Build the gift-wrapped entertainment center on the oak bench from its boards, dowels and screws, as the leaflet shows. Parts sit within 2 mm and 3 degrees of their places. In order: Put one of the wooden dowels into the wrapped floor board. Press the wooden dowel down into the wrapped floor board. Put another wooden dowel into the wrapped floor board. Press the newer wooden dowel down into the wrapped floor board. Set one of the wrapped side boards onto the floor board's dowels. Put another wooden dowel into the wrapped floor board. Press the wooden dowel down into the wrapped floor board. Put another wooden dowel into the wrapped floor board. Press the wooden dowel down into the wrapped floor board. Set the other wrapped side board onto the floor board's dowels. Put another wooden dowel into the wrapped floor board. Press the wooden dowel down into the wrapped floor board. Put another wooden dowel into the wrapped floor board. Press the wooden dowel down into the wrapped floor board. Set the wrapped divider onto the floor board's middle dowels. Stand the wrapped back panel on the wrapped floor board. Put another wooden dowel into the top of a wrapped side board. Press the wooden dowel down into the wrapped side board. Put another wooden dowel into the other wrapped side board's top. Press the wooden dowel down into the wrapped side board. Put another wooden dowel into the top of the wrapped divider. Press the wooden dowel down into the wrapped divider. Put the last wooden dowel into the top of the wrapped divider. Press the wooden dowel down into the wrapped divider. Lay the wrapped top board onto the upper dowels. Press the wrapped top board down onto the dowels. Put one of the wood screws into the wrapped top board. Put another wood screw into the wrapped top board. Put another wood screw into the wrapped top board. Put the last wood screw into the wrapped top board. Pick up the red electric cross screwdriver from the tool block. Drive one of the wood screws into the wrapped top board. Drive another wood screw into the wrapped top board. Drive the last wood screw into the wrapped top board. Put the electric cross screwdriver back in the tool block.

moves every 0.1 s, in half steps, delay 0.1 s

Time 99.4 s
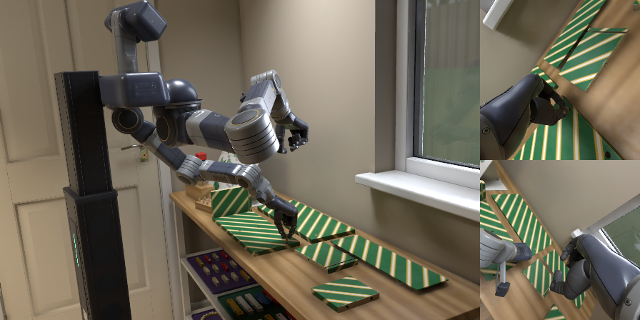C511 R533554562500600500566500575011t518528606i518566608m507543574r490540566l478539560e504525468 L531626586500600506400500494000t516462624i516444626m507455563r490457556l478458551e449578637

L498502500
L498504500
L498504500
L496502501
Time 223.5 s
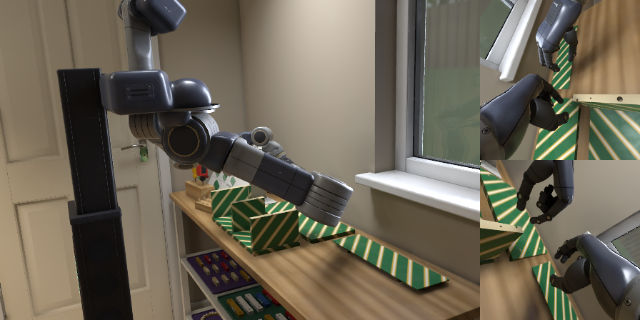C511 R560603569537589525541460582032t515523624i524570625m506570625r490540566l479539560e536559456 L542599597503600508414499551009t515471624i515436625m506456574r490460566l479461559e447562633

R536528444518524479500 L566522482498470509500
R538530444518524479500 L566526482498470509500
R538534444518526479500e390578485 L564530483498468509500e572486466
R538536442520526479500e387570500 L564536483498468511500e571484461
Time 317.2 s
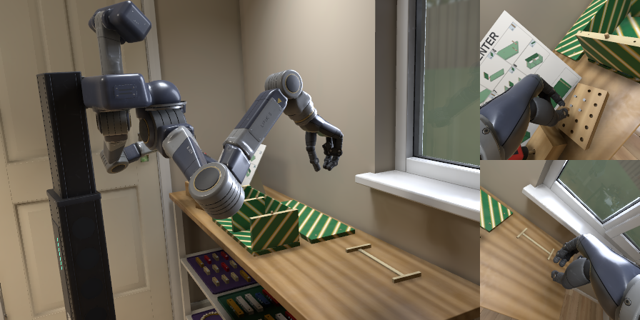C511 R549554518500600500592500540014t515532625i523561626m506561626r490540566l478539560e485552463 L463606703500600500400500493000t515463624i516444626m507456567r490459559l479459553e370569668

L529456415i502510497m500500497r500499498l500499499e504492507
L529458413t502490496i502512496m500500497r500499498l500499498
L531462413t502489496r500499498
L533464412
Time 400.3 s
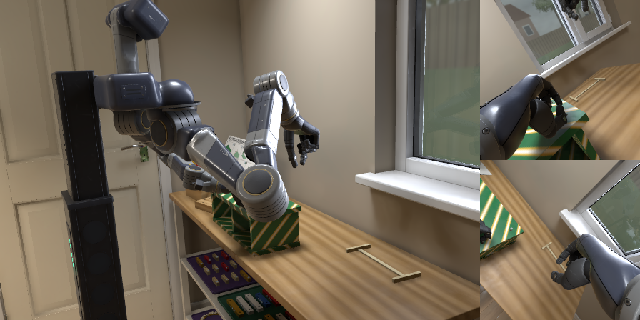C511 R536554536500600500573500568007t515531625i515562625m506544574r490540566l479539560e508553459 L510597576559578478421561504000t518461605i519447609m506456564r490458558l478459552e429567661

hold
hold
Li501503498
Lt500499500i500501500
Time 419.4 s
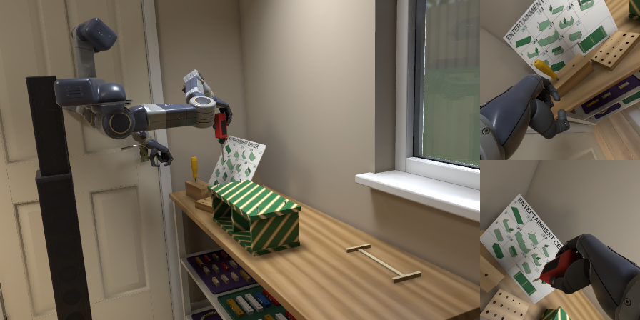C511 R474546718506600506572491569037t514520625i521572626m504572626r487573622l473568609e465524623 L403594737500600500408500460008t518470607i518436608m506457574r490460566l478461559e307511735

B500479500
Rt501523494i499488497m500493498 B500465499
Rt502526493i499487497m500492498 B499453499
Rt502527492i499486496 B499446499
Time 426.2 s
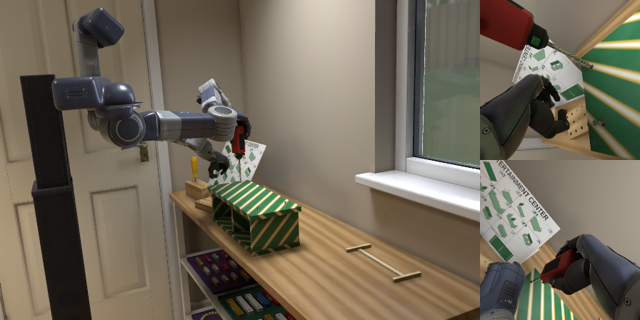C511 R493556674506600505572492569036t514521624i521571625m504572625r487573622l473568609e483530578 L472596683486592537428516432008t518470607i518436608m506457574r490460566l478461559e407546703

R501514496t505532490i500483496
R501516496t505534489i500482495m500489497
hold
hold
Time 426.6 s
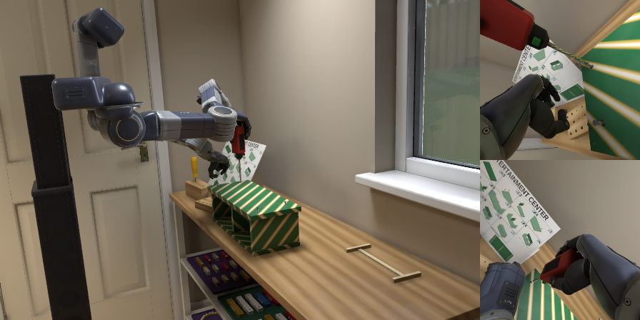C511 R493556674506600505572492569036t514521624i522571625m504572625r487573622l473568609e483530578 L471596683486592537428516432008t518470607i518436608m506457574r490460566l478461559e407545703

R501516496
hold
Rt506533490i499483496
R501516496
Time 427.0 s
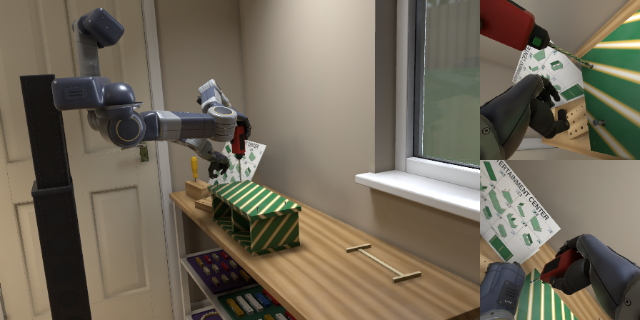C511 R493557674506600505572492569036t513521624i522571625m504572625r487573622l473568609e483530578 L472596683486592537428516432008t518470607i518436608m506457574r490460566l478461559e407546703

hold
Rt506532490m500490497
R501516496
Rt506531491i499484496
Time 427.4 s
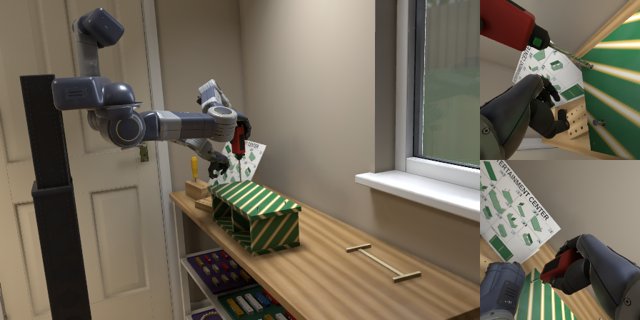C511 R493557674506600505572492569036t514521624i522571625m504572625r487573622l473568609e483530578 L471596683486592537428516432008t518470607i518436608m506457574r490460566l478461559e407546703

R501518496
hold
hold
hold
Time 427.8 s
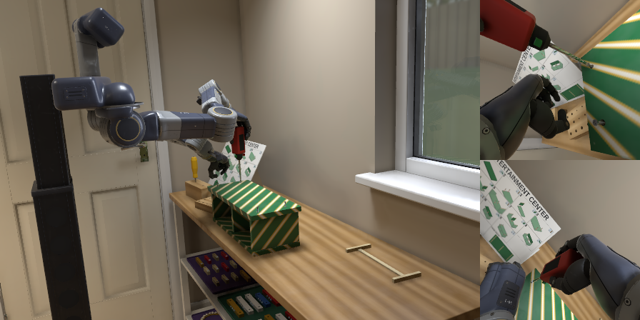C511 R493557674506600505572492569036t514521624i522572625m504572625r487573622l473568609e483530578 L471596683486592537428516432008t518470607i518436608m506457574r490460566l478461559e407545703

R501518496
hold
hold
hold
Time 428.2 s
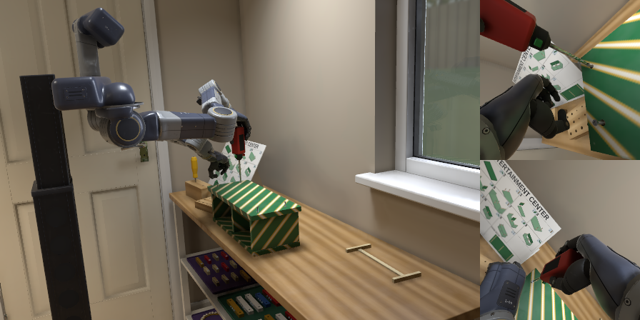C511 R493557674506600505572492569036t514521624i522572625m504572625r487573622l473568609e483530578 L471596683486592537428516432008t518470607i518436608m506457574r490460566l478461559e407546703

R501518496
hold
hold
R501518494
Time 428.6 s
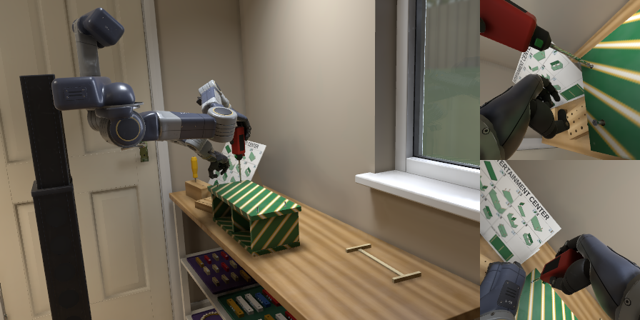C511 R493557674506600505572492569036t514521624i522572625m504572625r487573622l473568609e483531578 L471596683486592537428516432008t518470607i518436608m506457574r490460566l478461559e407546703

hold
Rt507531490
R501518496
hold
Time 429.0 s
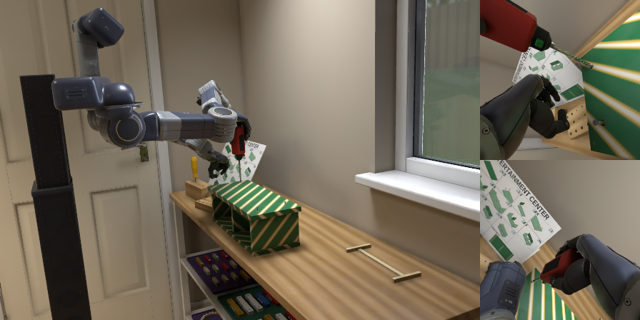C511 R493557674506600505572492569036t514521624i522572625m504572625r487573622l473568609e483531578 L471596683486592537428516432008t518470607i518436608m506457574r490460566l478461559e407546703

R501518496t507533489i498482495m500489497
hold
R501518496
Rt506534489i500481495
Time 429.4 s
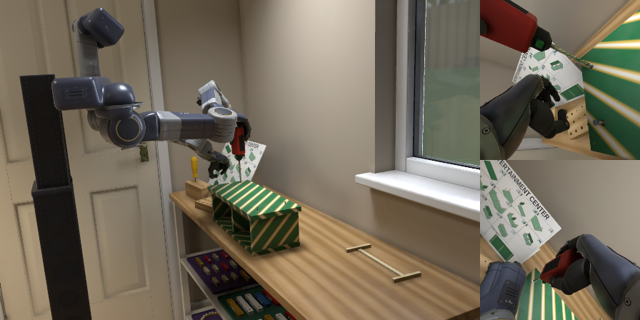C511 R493558674506600505572492569036t515521624i520572625m504572625r487573622l473568609e483531578 L471596683486592537428516432008t518470607i518436608m506457574r490460566l478461559e407545703

R501520496
hold
hold
hold
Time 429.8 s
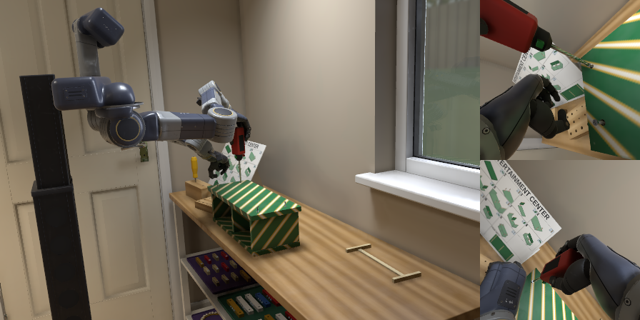C511 R493558674506600505572492569036t515521624i521572625m504572625r487573622l473568609e483531578 L471596683486592537428516432008t518470607i518436608m506457574r490460566l478461559e407545703

hold
Rt506533489i499482495
R501520496
hold
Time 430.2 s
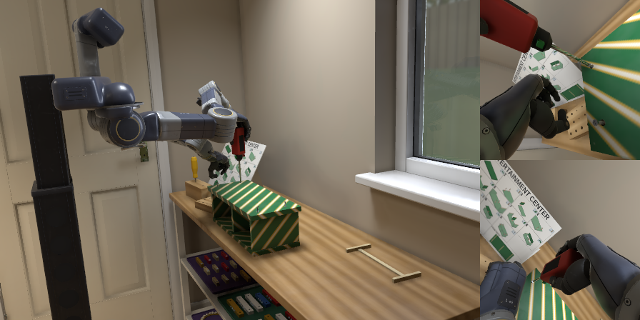C511 R493558674506600505572492569036t514521624i521572625m504573625r487573622l473568609e483531578 L471596683486592537428516432008t518470607i518436608m506457574r490460566l478461559e407546703

hold
R503520493
hold
Rt508534489
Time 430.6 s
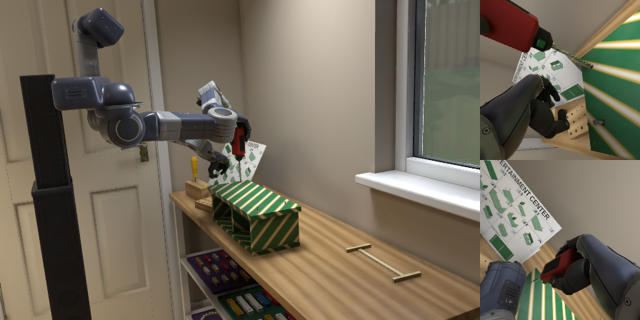C511 R493558674506600505572492569036t514521624i521571625m504573625r487573622l473568609e483531578 L471596683486592537428516432008t518470607i518436608m506457574r490460566l478461559e407545703

hold
hold
hold
R501520496
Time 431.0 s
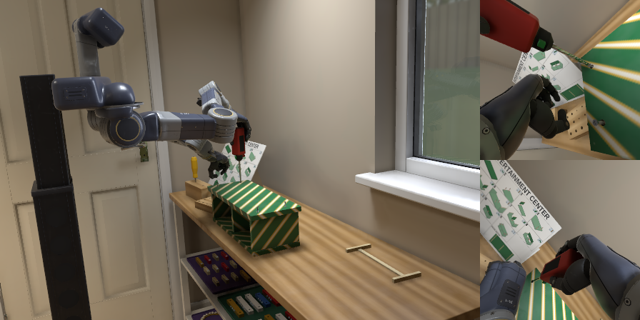C511 R493558674506600505572492569036t514521624i521571625m504573625r487573622l473568609e483531578 L471596683486592537428516432008t518470607i518436608m506457574r490460566l478461559e407546703

R501522496
hold
hold
R501522496t504534489i499482495
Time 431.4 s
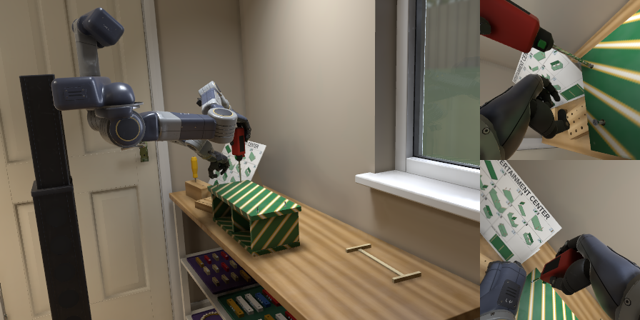C511 R493558674506600505572492569036t514521624i521572625m504573625r487573622l473568609e483531578 L471596683486592537428516432008t518470607i518436608m506457574r490460566l478461559e407545703

hold
hold
hold
R501522496
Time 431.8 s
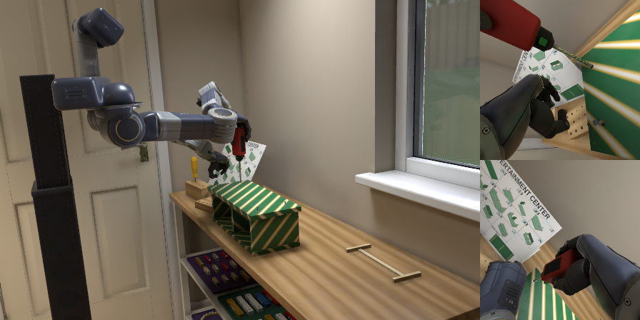C511 R493558674506600505572492569036t509521624i522571625m504574625r487575622l473568609e483531578 L471596683486592537428516432008t518470607i518436608m506457574r490460566l478461559e407546703

Rt511534489
hold
Rt509534489i499482495r501495499
R501522496
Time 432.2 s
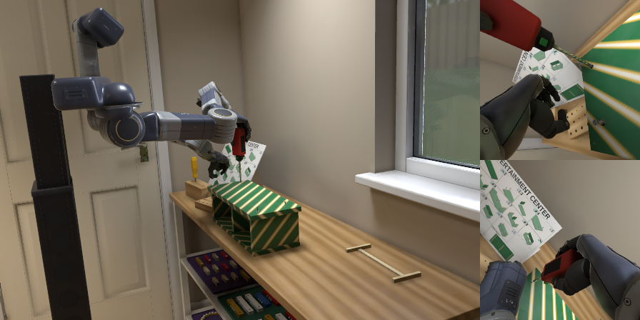C511 R493559674506600505571492569036t509521624i522571625m504574625r487575622l473568609e483531578 L471596683486592537428516432008t518470607i518436608m506457574r490460566l478461559e407546703

hold
hold
hold
R501522494
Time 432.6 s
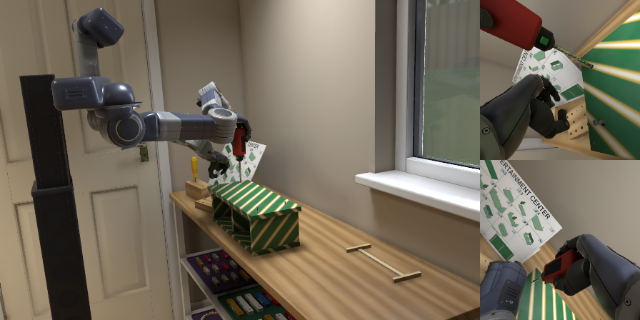C511 R493559674506600505571492569035t507521623i522570625m504574625r487576622l473568609e483532578 L471596683486592537428516432008t518470607i518436608m506457574r490460566l478461559e407546703

hold
R503522495
hold
R501522496
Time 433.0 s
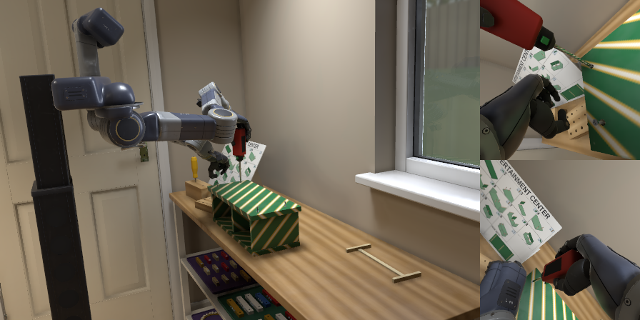C511 R493559674506600505571492569035t506521623i522570625m504574625r487577622l473568609e483532578 L471596683486592537428516432008t518470607i518436608m506457574r490460566l478461559e407545703

hold
hold
R501524496
hold
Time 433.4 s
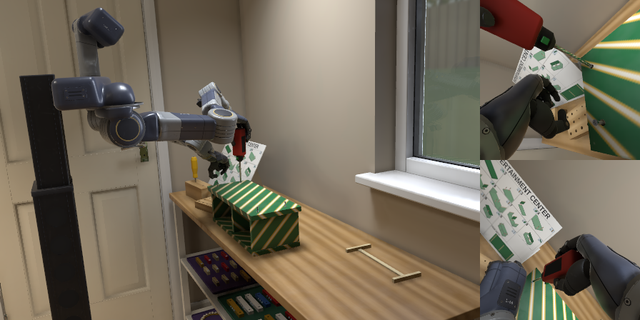C511 R493559674506600505571492570035t506521623i522570625m504574625r487577622l473568609e483532578 L471596683486592537428516432008t518470607i518436608m506457574r490460566l478461559e407546703

hold
hold
hold
hold
